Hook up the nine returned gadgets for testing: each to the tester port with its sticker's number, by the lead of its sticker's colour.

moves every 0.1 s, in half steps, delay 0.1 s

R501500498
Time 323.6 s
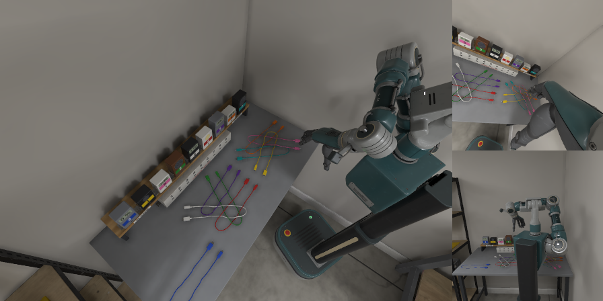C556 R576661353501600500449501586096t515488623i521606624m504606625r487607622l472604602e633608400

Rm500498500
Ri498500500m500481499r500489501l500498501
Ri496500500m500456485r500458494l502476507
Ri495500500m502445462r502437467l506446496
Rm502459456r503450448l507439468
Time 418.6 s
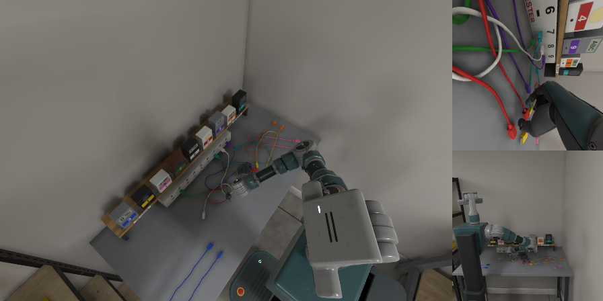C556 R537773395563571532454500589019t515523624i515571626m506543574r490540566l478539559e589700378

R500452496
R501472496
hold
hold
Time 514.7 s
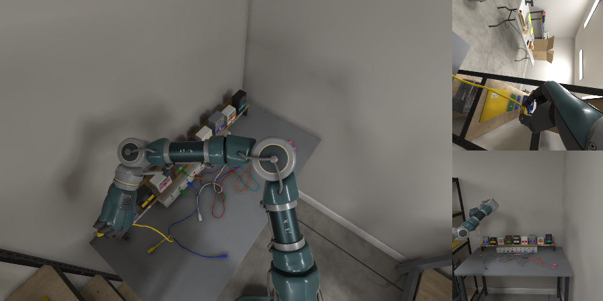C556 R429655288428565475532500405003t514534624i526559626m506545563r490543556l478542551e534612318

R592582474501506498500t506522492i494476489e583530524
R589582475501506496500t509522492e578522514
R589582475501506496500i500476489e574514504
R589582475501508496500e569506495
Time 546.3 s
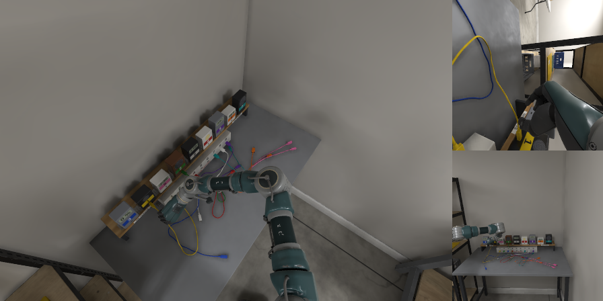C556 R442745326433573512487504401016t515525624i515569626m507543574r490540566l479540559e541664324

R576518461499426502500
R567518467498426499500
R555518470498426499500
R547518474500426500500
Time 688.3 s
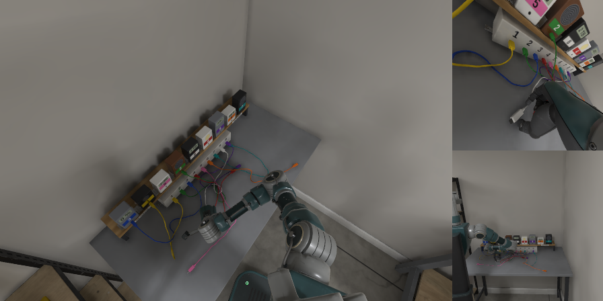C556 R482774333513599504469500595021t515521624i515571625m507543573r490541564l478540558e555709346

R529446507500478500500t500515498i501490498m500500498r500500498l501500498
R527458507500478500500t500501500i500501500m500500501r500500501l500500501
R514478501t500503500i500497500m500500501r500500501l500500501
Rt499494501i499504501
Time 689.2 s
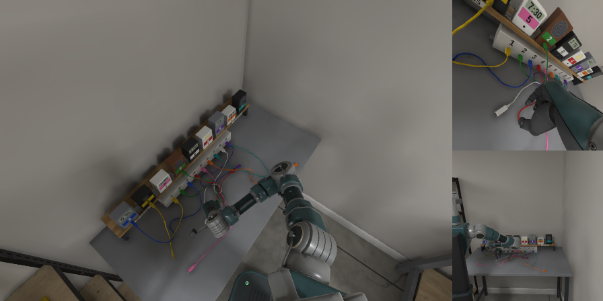C556 R486766334512599506457500590015t515526625i515568625m506543574r490540566l478539559e561701351

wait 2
R501500496
hold
R501500496503498499500
R497496497505488493500
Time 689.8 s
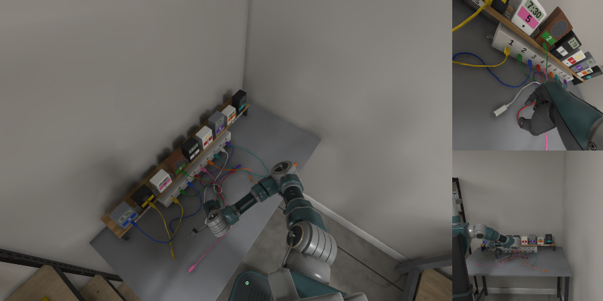C556 R487766335512599506457500590015t515526625i515568625m506543574r490540566l478539559e561701351

R493492495510478485500
R490488494516464476500
R487486490523450468500
R485484490530442467500e464492505
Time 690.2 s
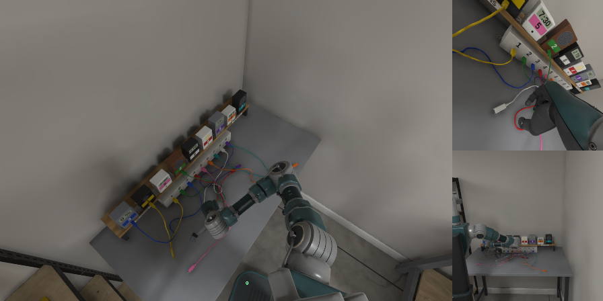C556 R485764335523596518440499580015t515526625i515568625m506543574r490540566l478539559e556701351

R487484488536440469500
R490484487539438472500
R493484486541438478500
R494486487537434487500
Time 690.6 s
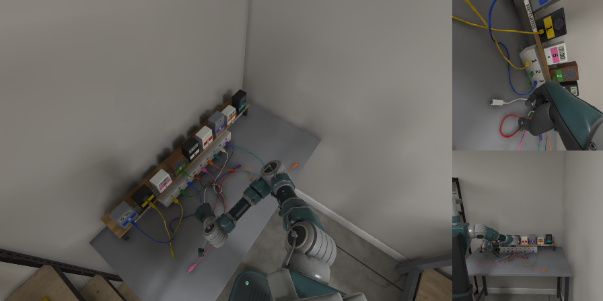C556 R483760334527580553411500545015t515526625i515568625m506543574r490540566l478539559e550700352

R498488488531430493500
R503492488520426497500e546446529
R503494488512424498500
R502496490501424498500
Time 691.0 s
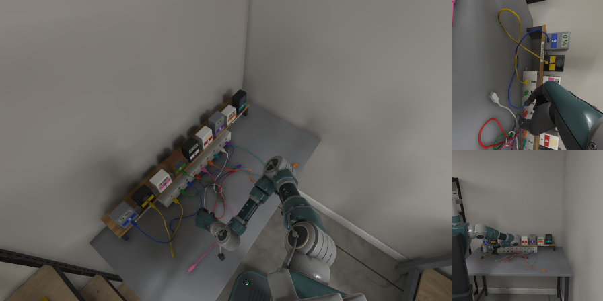C556 R481758333496566575400500494015t515526625i515568625m506543574r490540566l478539559e559691357

R504498489493422497500
R506500490487422495500
R506500491486424492500
R504500495487426488500
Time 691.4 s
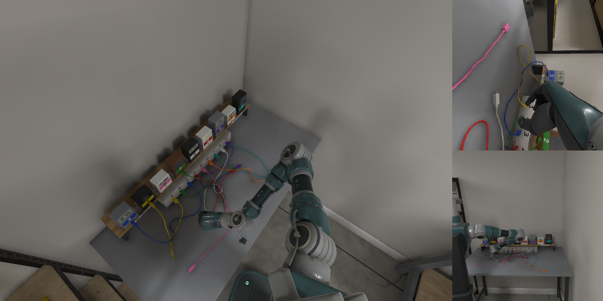C556 R480758330459571558419502442015t515526625i515568625m506543574r490540566l478539559e573675360

R502502494490428487500
R500498496491444490500
R497494497493462495500
R496494499495472496500
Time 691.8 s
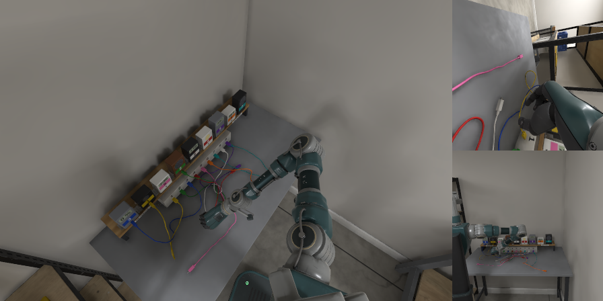C556 R480758329444577531453501412015t515526625i515568625m506543574r490540566l478539559e573667361

R499500497498474495500
R499500497498476495500e472480506
R501500496498472495500e481490503
R501502498499456491500e475498503
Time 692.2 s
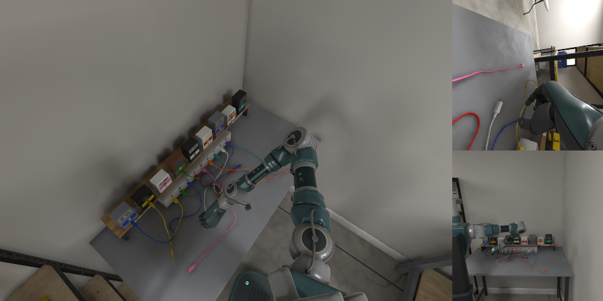C556 R479758328442579518471500404015t515526625i515568625m506543574r490540566l478539559e567662363

R501504498500436489500e460506503
R500506500501426487500
R499508502502422490500
R499508504503422493500
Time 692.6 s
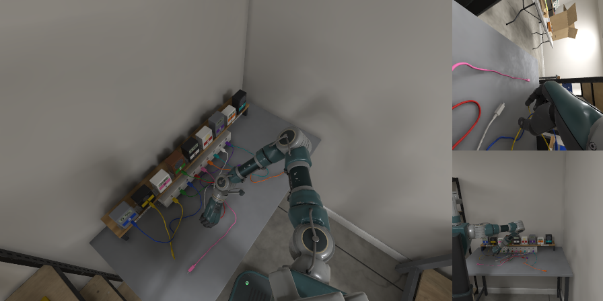C556 R479759327446583491517500402015t515526625i515568625m506543574r490540566l478539559e555663363

R501512503502422494500
R499512502501422496500
R499512502501422496500
R499514502503422497500
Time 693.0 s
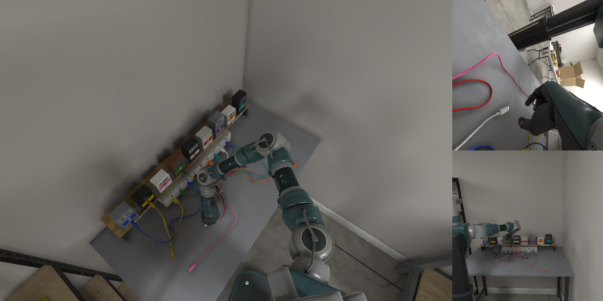C556 R480762328462585465568500427015t515526625i515568625m506543574r490540566l478539559e536666361

R499514502503422499500
R497512501503424499500e422522469
R498512499503430499500e433522469
R499510497503446499500
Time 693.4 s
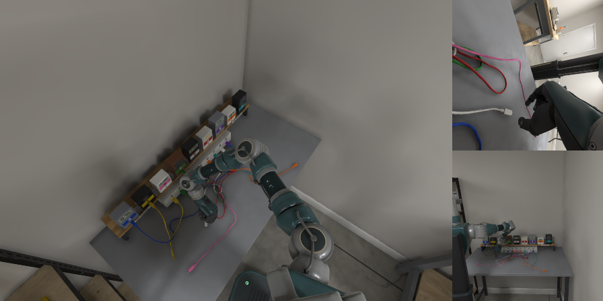C556 R480765329487586451597500475015t515526625i515568625m506543574r490540566l478539559e521670355

R500506496503462499500
R501504496500480500500
hold
hold
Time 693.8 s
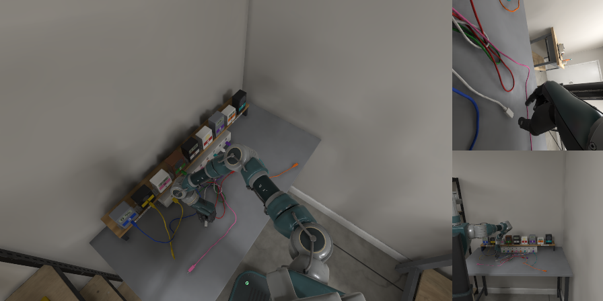C556 R481766329499587450600500498015t515526625i515568625m506543574r490540566l478539559e516670352

hold
hold
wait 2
R500498496
hold
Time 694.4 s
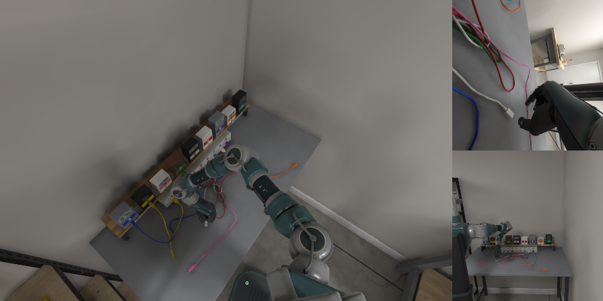C556 R481766328499587450600500498015t515526625i515568625m506543574r490540566l478539559e516670352

hold
hold
R498518499502504501500
R494538500502506501500
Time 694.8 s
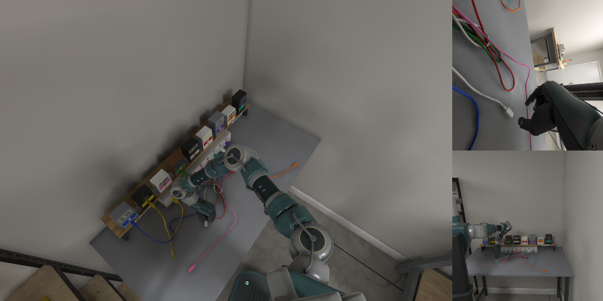C556 R480768328498587450600500497015t515526625i515568625m506543574r490540566l478539559e516671352

R493546501500506500500
R496540500500504500500
R500524500
R501508496
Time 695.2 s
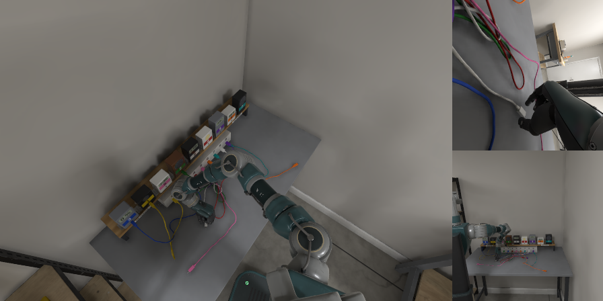C556 R479776329497587450600500494015t515526625i515568625m506543574r490540566l478539559e513677349

hold
hold
Rt500505499i500499500
R500500500499502502500t500507499i500496500
R500504500t500506500
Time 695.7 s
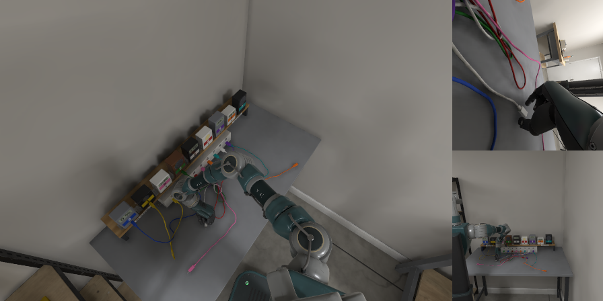C556 R479776329497587451600500494013t515528624i515568625m506543574r490540566l478539559e513678349

R500506500i500496500
R501506498t500503500i500496500
Rt500504500
R501504496t501505500i501495500
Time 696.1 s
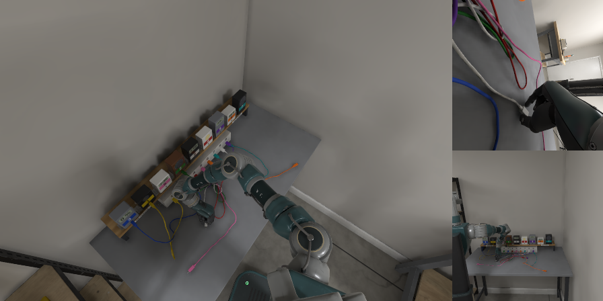C556 R479777330496587450600501493006t515533624i515565626m506543574r490540566l478539559e513678349

Ri501494500
R500502496t501505500i501494500
Rt500505500i501492500
Rt500501500i501494499
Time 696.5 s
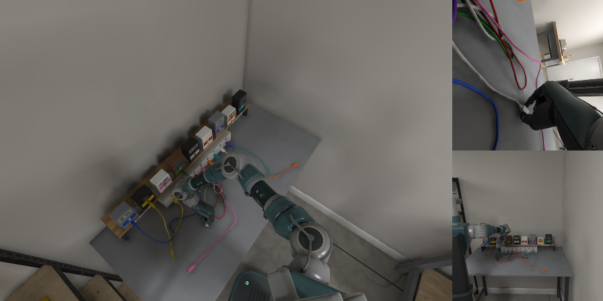C556 R479777330496587450600500493001t515537625i515563627m506543574r490540566l478539559e513678349

Rt501506497i502489496m500500499
Rt501513495i503483494m501500497r500500497l501500498
Rt502518492i504480492
R501502498t502518493m500500497r500500497l501500497
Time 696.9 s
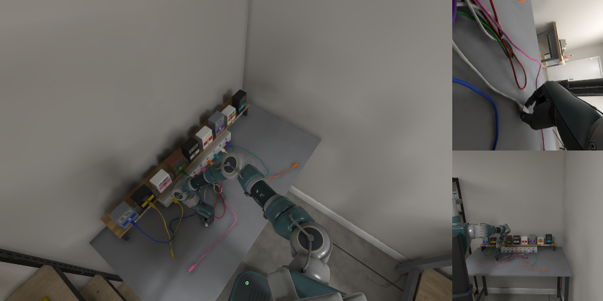C556 R479777329496587450600500493000t515538624i515561626m506543572r490540564l479539558e513678349

R501500498500502500500i503481493m500500497r500500497
R502500501500510500500m500500497l500500498
R503502499499520502500m500500497r500500497l500500498
R505502498495530502500t501511496i502486495m500500497l500500498
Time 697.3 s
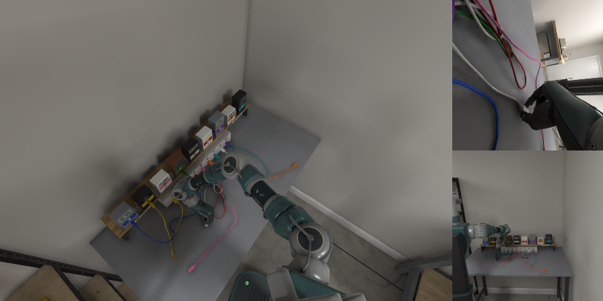C556 R479777329494586450599500488000t515539624i515561626m507543569r491540561l479539555e515678350

R506502496492536503500t501513496i502484495m500500497r500500497l500501498
R506502496490538504500t502515494i503483494m500500497l500501498
R506502496487540506500t502518493i503482493m500500497r499501498l500501498
R506502496484540507500
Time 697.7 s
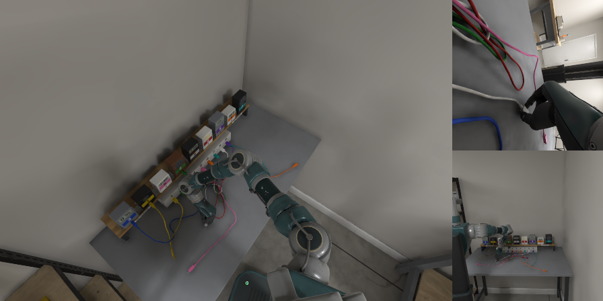C556 R479777330479583448593501463000t515538624i515560626m507544565r491540558l479540553e524680354

R506502496483540510500m500501498l500501499
R508502497482540512500r500501499l500501499
R508502497482538512500
R506502496487534512500
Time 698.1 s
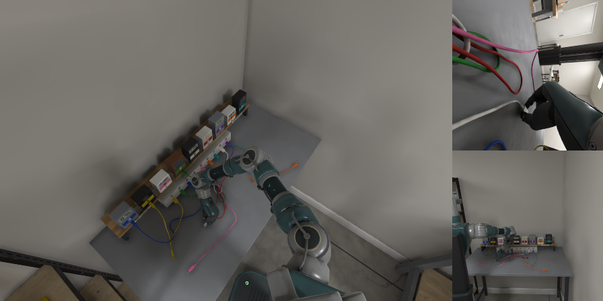C556 R479777330458574448578500438000t515538624i516560625m507545563r490541556l478542551e535682357

R506502496490528509500i503483494r500502499
R503500497493516506500
hold
hold
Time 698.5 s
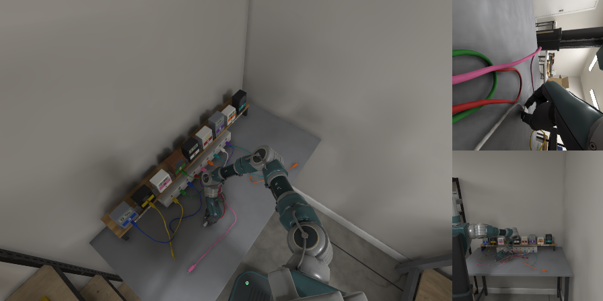C556 R480777330446568451567500426000t514538624i516560625m507545563r490543556l478542551e541683358

hold
R503484497500504500500t505522491i503479492
R504466500502510501500t505523490
R513446512502522501500t504520492i503482493
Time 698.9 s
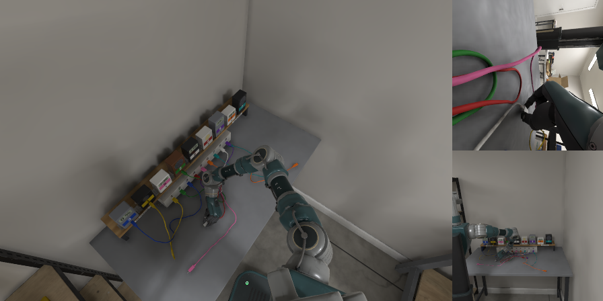C556 R480775330445568452566500424000t515538624i515560625m507545563r490543556l478542551e544681359

R523432529500534500500t504518493i503484494e574448521
R535428546501548498500t503519493i503481493
R540430561501556498500t504522491i504479491
R541436570501560498500i504478491
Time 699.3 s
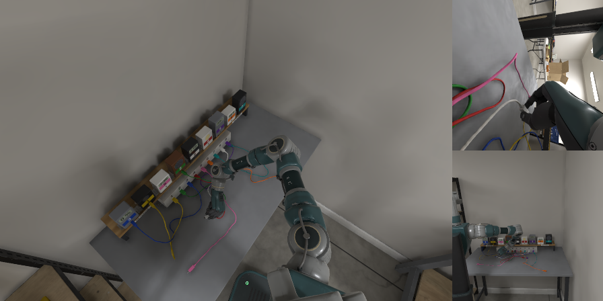C556 R485762338434570471542501409000t516538624i515560626m507545563r490543556l478542551e564669362

R532440575501562498500t503520492i504480492
R520446579498564499500t501514495i502487495
R510454584500566500500t501510497i501490497
R495464588500566500500
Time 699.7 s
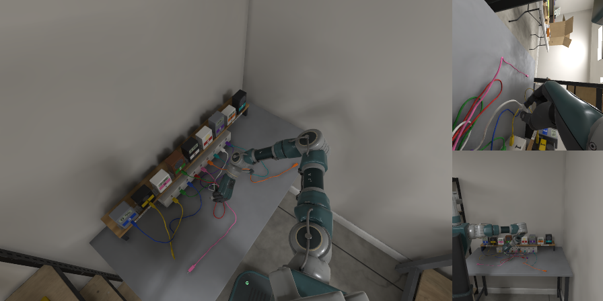C556 R490750356429570503496500400000t517538624i516561626m507545563r490543556l478542551e583661359

R479472591500564500500t501512496i501488496
R462480590500556500500t501514495i502485495
R448488587500548500500t501516494i503483494
R437498578501536503500t501518493i503481493
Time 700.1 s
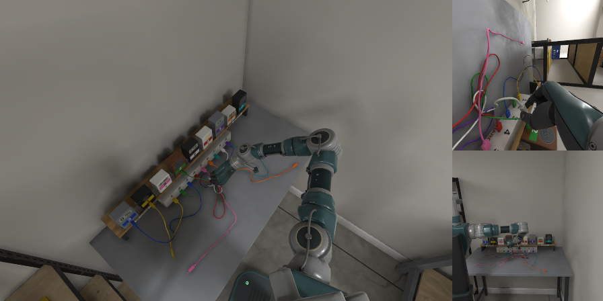C556 R485745377438571533454500411000t517538624i515561626m507545563r490543556l478542551e583661359

R434504568502526501500t502520492i504479492
R444506549500516500500t502522491i504477491
R458504529502508501500
R480502512
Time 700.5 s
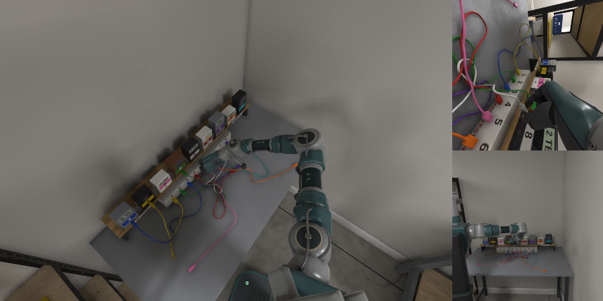C556 R473746392444571543439500421000t517539624i515560626m507545563r490543556l478542551e573665362

Rt501516494i503484494
Rt500510497i502489497
R501498496500500500500
hold
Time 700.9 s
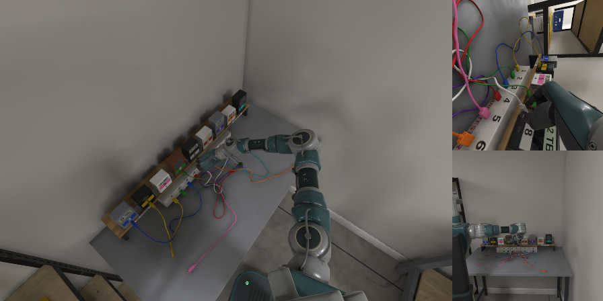C556 R471746393444570544439500421000t516538624i516561626m507545563r490543556l478542551e572665362

R501498498
R503502508494498498500
R503506519490496494500e470504505
R503510529486494492500t500509497i501490497e457504504
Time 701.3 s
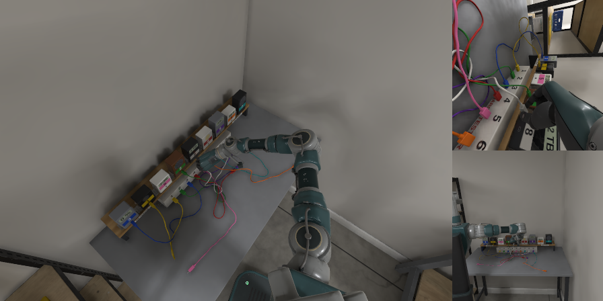C556 R472747394445572541439499421000t516538624i516561626m507545563r490543556l478542551e569665362

R501510535484494491500
R499510530486494492500
R496506522491496494500
R493502512
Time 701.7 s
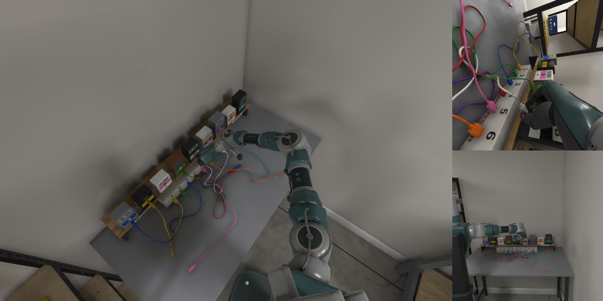C556 R471749401447579531443493418000t516538624i515561626m507545563r490543556l478542551e560668363

R493498506
hold
R499496497500500500500
hold
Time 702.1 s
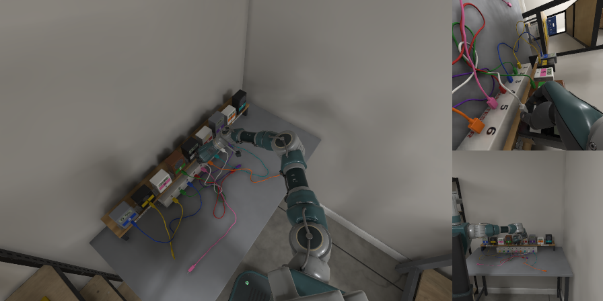C556 R470749403447580530443493418000t516538624i515561626m507545563r490543556l478542551e558668363

hold
R497498497505500498500
R493496495509498495500
R493496495
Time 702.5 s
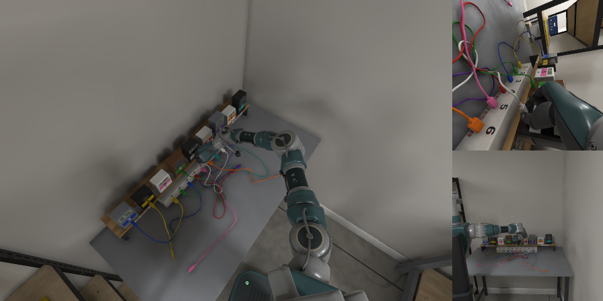C556 R469749403449580532443496418000t516538624i515561626m507545563r490543556l478542551e558668363

R496498499
R499498502
R503498503
R505498504
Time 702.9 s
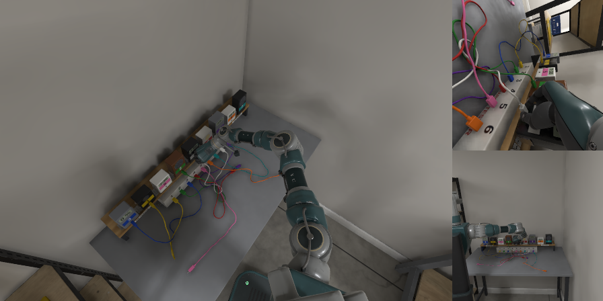C556 R469749403449580532444497417000t516538624i515561626m507545563r490543556l478542551e557668363

R503498503t499511496i502488496
R500500500t500510497i502489497
R497500497503500499500t500512496i502487496
R496500494t501514495i502485495
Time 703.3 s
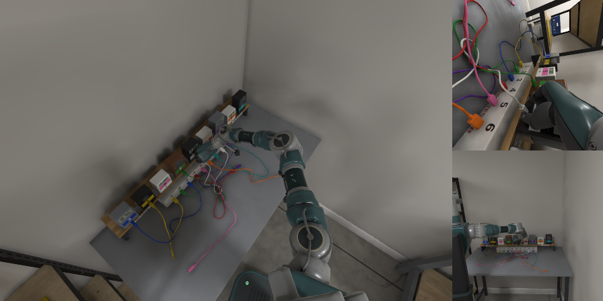C556 R469750404449580533444498417000t515538624i516561626m507545563r490543556l478542551e556668363

R494498493t501515494i502483494
R497498497t501517493i503482493
R500498500t501519492i504480492
R502500505
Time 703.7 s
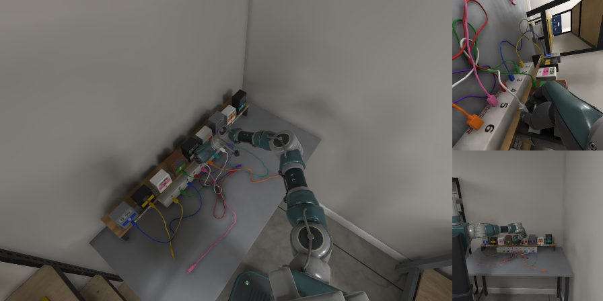C556 R469750404449580533444498417000t516539624i516561626m507545563r490543556l478542551e556668363

hold
R498496499502498501500t501518493
R494494498
hold
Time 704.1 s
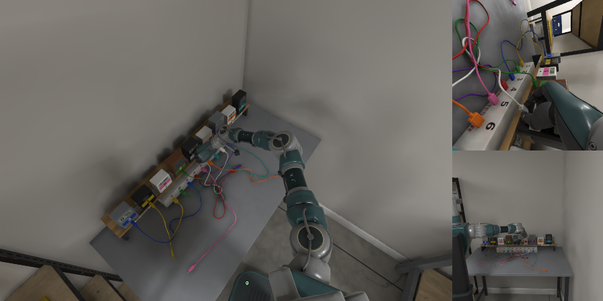C556 R469750404449580533444499417000t516539624i518561626m507545563r490543556l478542551e556668363

hold
hold
R497496497
R495494496
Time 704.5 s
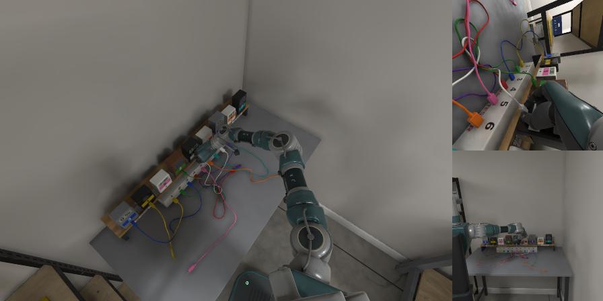C556 R469750404449580533444499417000t516539624i518561626m507545563r490543556l478542551e556668363

R495494496
R496494494
R495496496500500500500t502518493i501481493
hold
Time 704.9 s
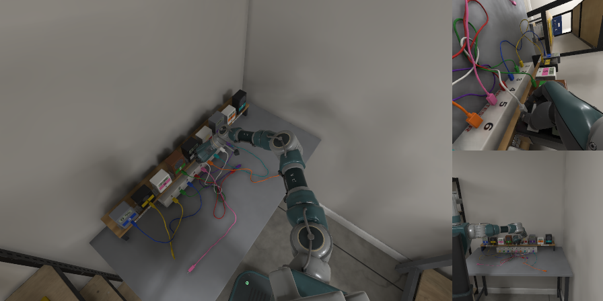C556 R469749404449580533444499417000t517539624i517561626m507545563r490543556l478542551e556668363

hold
R497496497
hold
hold
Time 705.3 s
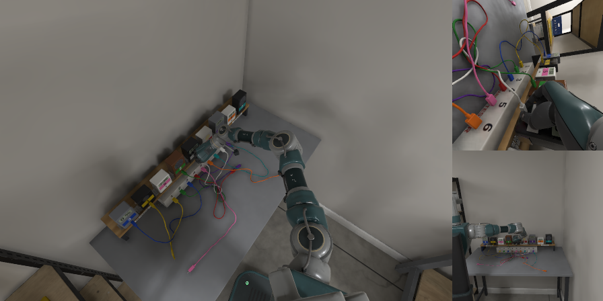C556 R468749404449580533444499417000t518539624i516561626m507545563r490543556l478542551e556668363

Rt501522491i504477491
R495498502503498499500t502531485i506469485
R494498504t501532484i502468484
R494496504497496501500t504531484i498468483
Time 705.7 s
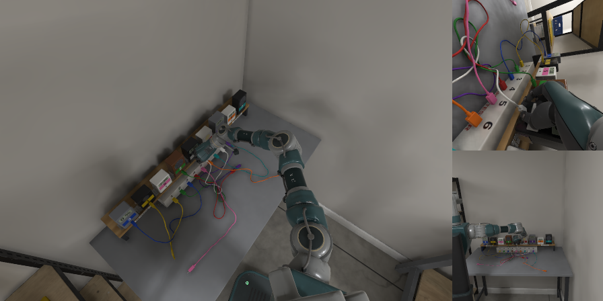C556 R469749404450580532445500416000t514540624i519560626m507545563r490543556l478542551e555668363

R491492507496496505500t508531484
R488498504504496500500
R487502506516498491500i505469484
R491500505516500491500
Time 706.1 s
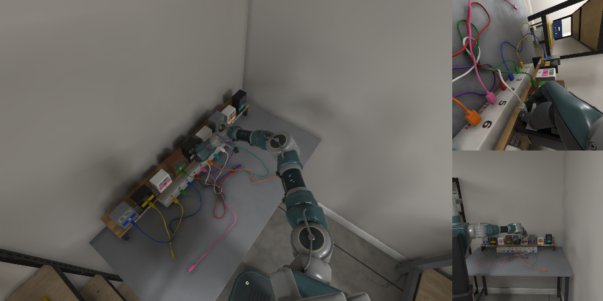C556 R468749405450580533448503414000t520539624i516560626m507545563r490543556l478542551e553668363

R493494508508500497500
R494500510493500506500t500530484i506467483
R496504511482502512500
R494502510487502510500
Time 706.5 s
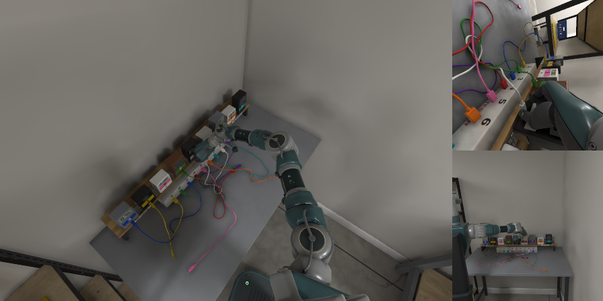C556 R467749405448580529449499414000t521541623i516561626m507545563r490543556l478542551e551670362

R492496510500502504500t498528485
R491498507510502496500
R491500507514502491500
R490500509509504495500
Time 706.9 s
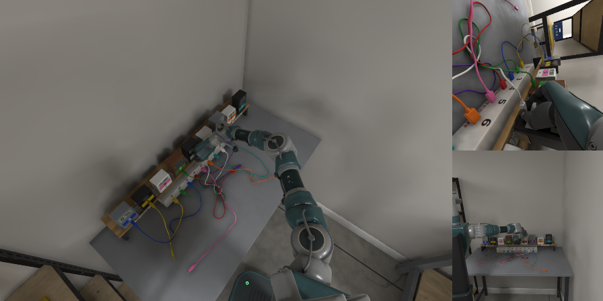C556 R467749405450580532449503414000t520542623i516562626m507545563r490543556l478542551e551669362

R492498510499504502500t498527487
hold
R494500510499502502500
Rt500528485
